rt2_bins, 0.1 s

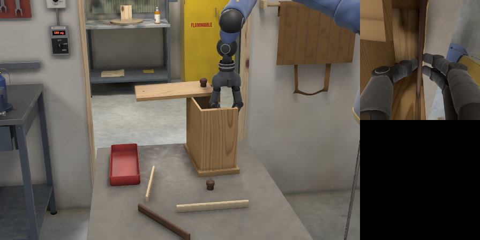R 628 -203 199, -1 1 -100, -97 -25 1, 6, tips 0 -15 176, 15 13 178, -15 13 178. Base. Camera 668 1509 797, 8 -94 -34, -100 -8 -1

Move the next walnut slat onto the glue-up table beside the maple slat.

0 128 128 129 128 128 128 255 128 128 128 128 128 128 128 128 128 128 128 128
